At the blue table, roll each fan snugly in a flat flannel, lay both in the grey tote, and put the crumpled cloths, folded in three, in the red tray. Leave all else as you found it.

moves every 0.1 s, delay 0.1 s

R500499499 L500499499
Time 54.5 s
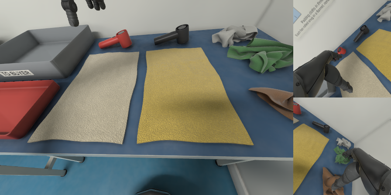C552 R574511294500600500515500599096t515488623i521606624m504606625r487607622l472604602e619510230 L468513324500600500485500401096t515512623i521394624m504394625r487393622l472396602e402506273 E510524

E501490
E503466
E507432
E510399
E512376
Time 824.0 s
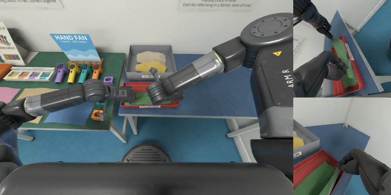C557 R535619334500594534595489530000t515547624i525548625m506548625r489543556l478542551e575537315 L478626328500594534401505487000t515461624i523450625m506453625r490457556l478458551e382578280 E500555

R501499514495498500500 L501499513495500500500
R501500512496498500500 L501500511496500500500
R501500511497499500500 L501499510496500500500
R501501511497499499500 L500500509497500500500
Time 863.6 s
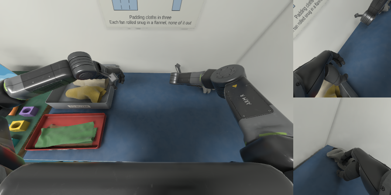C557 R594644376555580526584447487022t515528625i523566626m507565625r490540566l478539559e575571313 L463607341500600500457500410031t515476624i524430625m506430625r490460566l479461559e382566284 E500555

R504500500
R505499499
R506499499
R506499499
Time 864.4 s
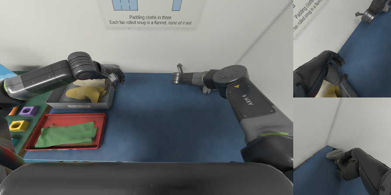C557 R598644377554580526584447487022t515529625i523566626m507565625r490540566l478539559e577571313 L463607341500600500457500410031t515476624i524430625m506430625r490460566l479461559e382566284 E500555

R505499499
hold
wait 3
R500500499t500506500i500494500m500496501
hold
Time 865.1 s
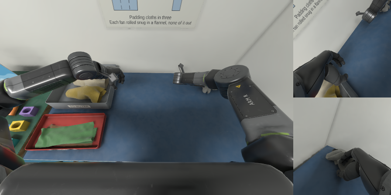C557 R600644377555580526584447487022t515529625i523566626m507565625r490540566l478539559e578571313 L463607341500600500457500410031t515476624i524430625m506430625r490460566l479461559e382566284 E500555

R499501499500501500500t500506499i500493499m500495500
R499501498t499506500i500493500m500494500
R499501498i500494500m500494500
R499501498t500504500i500494500m500495500
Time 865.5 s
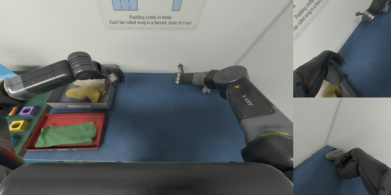C557 R599645376555580525584447486008t515535624i524558626m507560625r490540566l478539559e578571313 L463607341500600500457500410031t515476624i524430625m506430625r490460566l479461559e382566284 E500555

Rt500506499i500493499m500494499
Rt500506500i500494499m500494500
R500499499t500505500i500495499m500495500
Rt500505500m500495500
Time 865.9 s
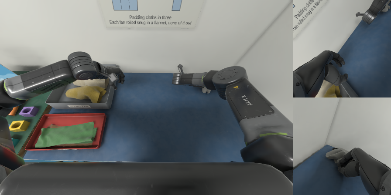C557 R599645376555580525584447486000t515541625i524550626m507552625r490540566l478539559e577572313 L463607341500600500457500410031t515476624i524430625m506430625r490460566l479461559e382566284 E500555

Ri499498499m499498499
Rt501513495i498494497m499493496r500501499l501500499
Rt503527489i496488495m498487493r500500497l501500497
Rt506541479i493482491m497480488
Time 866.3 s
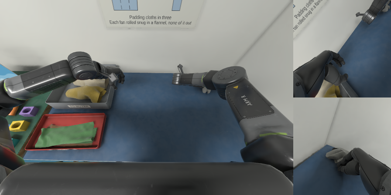C557 R599645376555580525584447486000t514542626i524548625m506550626r490540566l478539559e577572313 L463607341500600500457500410031t515476624i524430625m506430625r490460566l479461559e382566284 E500555

Rt506542477i493483491m497479488r500500497l501500497
Rr500500497l501501497
Rr500500497
Rr500500497l500500498
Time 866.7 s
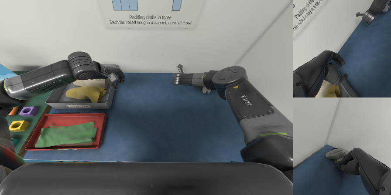C557 R599645376555580525584447486000t515546624i524547625m506548626r490540562l479539555e577572313 L463607341500600500457500410031t515476624i524430625m506430625r490460566l479461559e382566284 E500555

Rr500500497l500500498
Rl500500498
Rr500501498l500501498
Rr500501498
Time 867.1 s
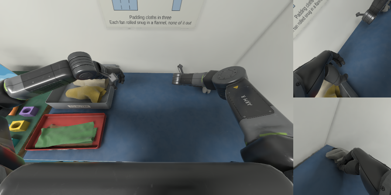C557 R599645376555580525584447486000t515547624i524547625m506548626r490540558l479540552e577572313 L463607341500600500457500410031t515476624i524430625m506430625r490460566l479461559e382566284 E500555

R500498498l500501499
R499495497r500501499l500501499
R497491497
R496488496r499502499l500501500
R495487495
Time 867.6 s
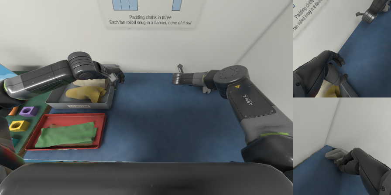C557 R598644376555580525584447486000t515547624i524547625m506548626r490541557l478541551e578571313 L463607341500600500457500410031t515476624i524430625m506430625r490460566l479461559e382566284 E500555

R495486494
R495486495
R495486495
R495486495t500497500i500503501m500503500r500499503l501499503
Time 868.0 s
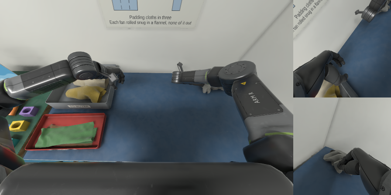C557 R596639374555580525584447486000t515547624i524547625m506548626r490542556l478542551e580566313 L463607341500600500457500410031t515476624i524430625m506430625r490460566l479461559e382566284 E500555

R495486495t501496499i501504501r500498506l501498505
R495486495m499503500r500498507l501498506
R495486495t502502498i500501500m499500499
R496488495t501504498i499499499m500499499r500500501l500500501
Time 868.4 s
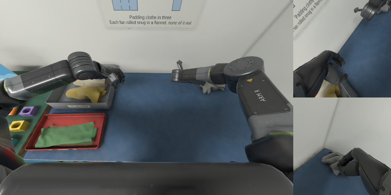C557 R594634372555580525584447486000t515542624i525550626m506551626r490540562l479540556e582562313 L463607341500600500457500410031t515476624i524430625m506430625r490460566l479461559e382566284 E500555

R497491496i499498499m500498499r500501499l500500499
R498494497t501504499r500501498
Rl500500499
Rr500500498l500500499
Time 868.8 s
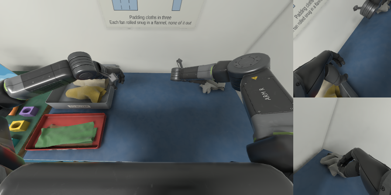C557 R593631371555580525584447486000t515543623i525551625m505551625r490541562l479540556e583560313 L463607341500600500457500410031t515476624i524430625m506430625r490460566l479461559e382566284 E500555

hold
hold
R502499499499499503500t501503499
R503499500498498507500t501497500i501503500m501503500r500500502l501500501
R506498500496496513500t501489501i501510501m500511501r500500503l501499502
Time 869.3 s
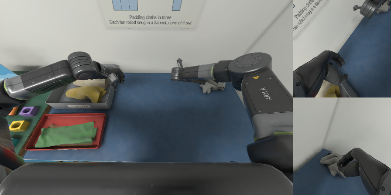C557 R593631371553581525585449487000t515543623i525551625m505551625r490541561l478540555e584559313 L463607341500600500457500410031t515476624i524430625m506430625r490460566l479461559e382566284 E500555

R507498500495495516500t501485500i500512500m501514500r500501504l501499503
R507499500495494518500t500487500i500511500r500500502
R506501500495494517500i499507500r500500502l500500502
R506501500495495516500i499503500m500502500
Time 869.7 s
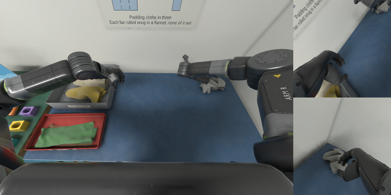C557 R594631371533592522594467496020t516529624i525563625m506564625r490541564l479539558e593554310 L463607341500600500457500410031t515476624i524430625m506430625r490460566l479461559e381566285 E500555

R506501500495495515500t499500501r500499501
R505502501496496513500r500499501
R505504501497496512500
R505504501497497510500
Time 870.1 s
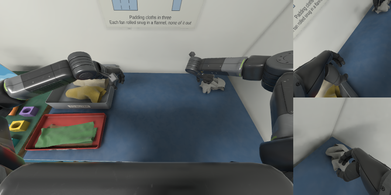C557 R595632372514597518599485503022t515528624i524565625m506565625r490540566l479539559e601552305 L463607341500600500457500410031t515476624i524430625m506430625r490460566l479461559e381566285 E500555

R505504500497497509500
R504504500498498507500
R503505500499498506500
R502505500
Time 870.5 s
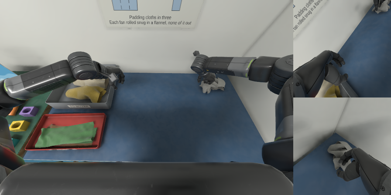C557 R596635372502599515600497507022t515528625i524565625m506565625r490540566l479539559e605552303 L463607341500600500457500410031t515476624i524430625m506430625r490460566l479461559e381566285 E500555

R502506500
R501507500
R502508500499500500500
R502509501
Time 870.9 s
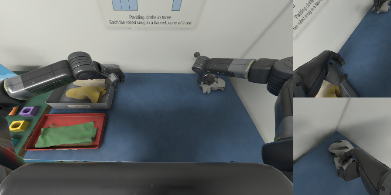C557 R597638372500599514600499508022t515528625i524565625m506565625r490540566l479539559e605553302 L463607341500600500457500410031t515476624i524430625m506430625r490460566l479461559e381566285 E500555

R501510501
R501511500
R501511500501500500500
R501509500
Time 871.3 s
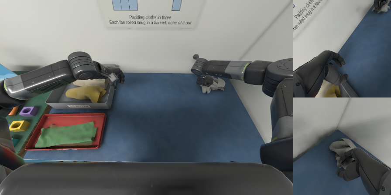C557 R598642373500599513600499508022t515528625i524565625m506565625r490540566l479539559e604556303 L463607341500600500457500410031t515476624i524430625m506430625r490460566l479461559e381566285 E500555

R500507500
R500503500
hold
hold
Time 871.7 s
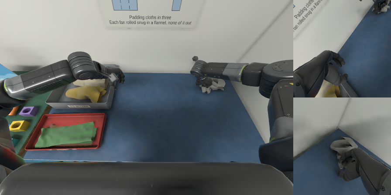C557 R598645373500599514600499508022t515528625i524565625m506565625r490540566l479539559e603558304 L463607341500600500457500410031t515476624i524430625m506430625r490460566l479461559e381566285 E500555

hold
R500499499499500500500
R500500499498500500500
R500501499497500500500m501500500
R500501499496500500500
R500501499496500500500
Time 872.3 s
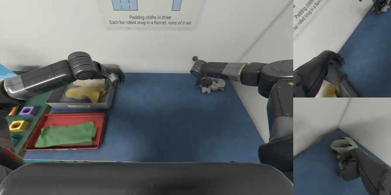C557 R598645373500599512600499508022t515528625i524565625m506565625r490540566l479539559e603558304 L463607341500600500457500410031t515476624i524430625m506430625r490460566l479461559e381566285 E500555

R500501499496500500500
R500501499497500500500
R500501499497500500500
Rm499501500
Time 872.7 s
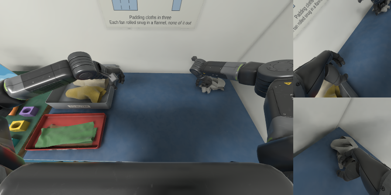C557 R598646373500600507600499508022t515528625i524565625m507565625r490540566l479539559e601559305 L463607341500600500457500410031t515476624i524430625m506430625r490460566l479461559e381566285 E500555

hold
Rm499501501
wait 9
Rm501501501
hold
hold
R500497499t500497500i500503500m500505501
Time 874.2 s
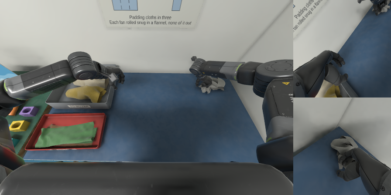C557 R598646373500600505600499508022t515528625i524565625m507565625r490540566l479539559e600559305 L463607341500600500457500410031t515476624i524430625m506430625r490460566l479461559e381566285 E500555

R500493499m500505500
R501488499m500505500
R501484499
R500484499m500499500
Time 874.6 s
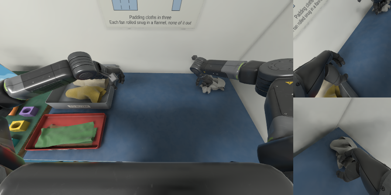C557 R598643373500600505600499508028t515526625i524568625m507570626r490540566l479539559e601558305 L463607341500600499457500410031t515476624i524430625m506430625r490460566l479461559e381566284 E500555

R499486499
R500491499
R501493500500499501500
R506495500500497500500
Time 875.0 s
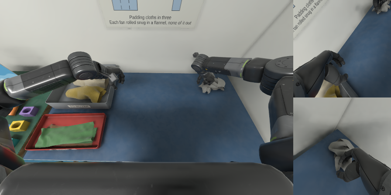C557 R598639373500600505600499508028t515525625i524568625m507569626r490540566l479539559e602555304 L463607341500600500457500410031t515476624i524430625m506430625r490460566l479461559e381566285 E500555

R511496500499494500500
R513497500499493500500
R512498500499493500500
R508499500
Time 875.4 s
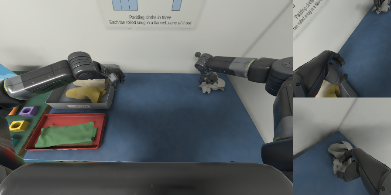C557 R602638373499600504599500515028t515525625i524568625m507569626r490540566l479539559e605554303 L463607341500600500457500410031t515476624i524430625m506430625r490460566l479461559e381566285 E500555

R503502499500498500500
R500505499
R499509499
R500512499
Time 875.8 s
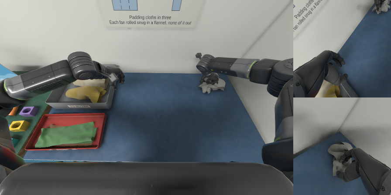C557 R603639373499600504598500518028t515525625i524568625m507569626r490540566l479539559e606554302 L463607341500600500457500410031t515476624i524430625m506430625r490460566l479461559e381566285 E500555

R500514499
R500512499
R499510499
R500505499
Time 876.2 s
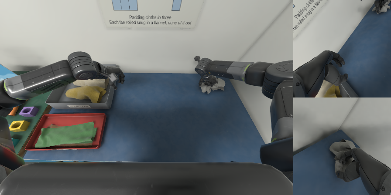C557 R603645373499600503598500518028t515525625i524568625m507568625r490540566l479539559e605557303 L463607341500600500457500410031t515476624i524430625m506430625r490460566l479461559e381566285 E500555

Rm499500500
R500500499
Ri499500500
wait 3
R500501499
hold
hold
R500501499m501501500
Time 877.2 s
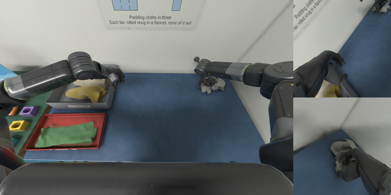C557 R603646373500600504598500518028t515525625i523568625m506568625r490540566l479539559e604558303 L463607341500600500457500410031t515476624i524430625m506430625r490460566l479461559e381566285 E500555

Ri501501500
R500502498
hold
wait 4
R499501499500500499500
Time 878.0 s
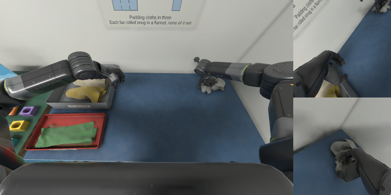C557 R604646373500600504598499518028t515525625i524568625m507568625r490540566l479539559e604558303 L463607341500600500457500410031t515476624i524430625m506430625r490460566l479461559e382566285 E500555

R499501499500500497500m499501501
R499502499500500496500i500502501
R499502499501500497500
R499501498501500497500
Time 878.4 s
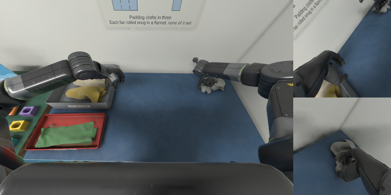C557 R603646374504600504598495518028t515525624i524568625m506568625r490540566l479539559e603559304 L463607341500600500457500410031t515476624i524430625m506430625r490460566l479461559e382566285 E500555

hold
Ri500501500
R501502499t500499500
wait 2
Rm501500500
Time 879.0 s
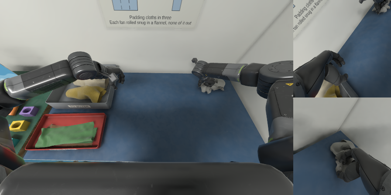C557 R603646374506600505598493518028t515526624i524569625m506569626r490540566l479539559e603559304 L463607341500600500457500410031t515476624i524430625m506430625r490460566l479461559e382566285 E500555

hold
Rt501499500
Rm500500499
Ri500499500m500499499
Rt500504500i500495500m500495500
R501501499
R502501499i500495500m500496500
Rt500505500i500494500m500495500
R503502499i500495500m500495500
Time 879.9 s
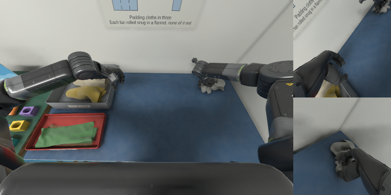C557 R603646374506600505598494518023t514526624i524564626m507564625r490540566l479539559e603559304 L463607341500600500457500410031t515476624i524430625m506430625r490460566l479461559e382566285 E500555

R503502499t501501500i500494500m500495500
R504502499i500494500m500495500
R504501499i500494500m500495500
Ri500494500m500495500
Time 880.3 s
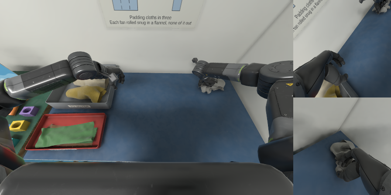C557 R604646374505600505598494518018t514525625i524557626m507558625r490540566l479539559e603559304 L463607341500600500457500410031t515476624i524430625m506430625r490460566l479461559e382566285 E500555

R502502498i500494499m500495500
R502502498i500493499m500495500
Rm500494500
R502501499m500494499
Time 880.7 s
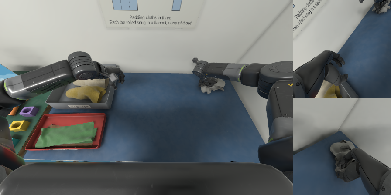C557 R604646374505600505598494518013t515523625i524550625m507552626r490540566l479539559e603559304 L463607341500600500457500410031t515476624i524430625m506430625r490460566l479461559e382566285 E500555

Rt501516497i498497499m499495497r500500499
Rt503531491i496491496m498490493r500500497l500501498
R501502499t505541483i494485493m498485490l501500497
Rt504534483i495485492m498486491r500500497l501500497
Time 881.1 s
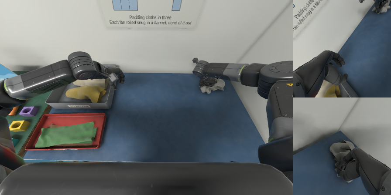C557 R604646374506600505598494518000t516535623i522545624m506546623r490540565l479539559e603559304 L463607341500600500457500410031t515476624i524430625m506430625r490460566l479461559e382566285 E500555

Rm499486491r500500497l501501498
Rt504531483m498485491r500500497l501500498
Rt503532483i494484491m498484491r500500497l500500498
Rr500500497l500500498
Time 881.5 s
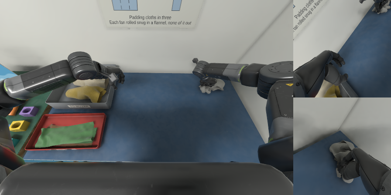C557 R605646374506600505598493518000t517539622i523545624m506545623r490540561l479540555e603559304 L463607341500600500457500410031t515476624i524430625m506430625r490460566l479461559e381566285 E500555

R499499499t503533482l500500498
R498497498i494484491r500501498l500501498
R497494496r500501498l500501498
R496490495
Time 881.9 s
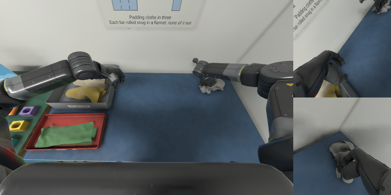C557 R605646373506600505598493518000t516538623i523545624m506544623r490540558l479540553e603559304 L463607341500600500457500410031t515476624i524430625m506430625r490460566l479461559e381566285 E500555

R496487495t504531484r500501499l500501499
R495485495
R495485495m499494496r499501499l500501499
R496486495r499501499
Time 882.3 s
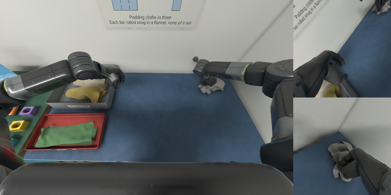C557 R603642372506600505598493518000t516544621i524547625m505536619r490541557l478541551e605556303 L463607341500600500457500410031t515476624i524430625m506430625r490460566l479461559e381566285 E500555

R496486495r499502499
R496488495t504528484
Rr500501500
hold
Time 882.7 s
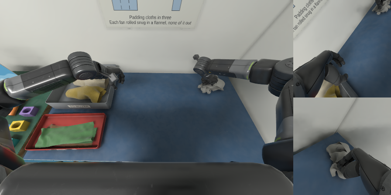C557 R601637370506600505598493518000t516544621i524547625m505536619r490543556l478542551e606553302 L463607341500600500457500410031t515476624i524430625m506430625r490460566l479461559e381566285 E500555

hold
Rt503520490i496489494m500502499r500501498l500501499
Rt501512494i497494496m500505501l500501498
Rt500503498i498498499m500508504r500501498
Rt498495501i498501501m500509506r500501498l500501498
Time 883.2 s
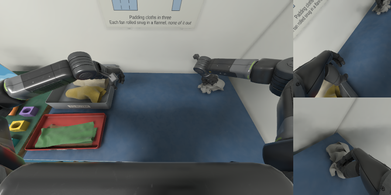C557 R601637370506600505598493518000t516546621i526547624m505538619r490544555l478543550e607553302 L463607341500600500457500410031t515476624i524430625m506430625r490460566l479461559e381566285 E500555

R500496499t498492502i500501501m500511506r500500499l500500499
R500493499t497484503i501511502m500521507r500497502l500499503
R500488499t497474503i501521502m499531506r500497506l501498507
R501484499t497473502i500525501m500531503r500497511l502496511
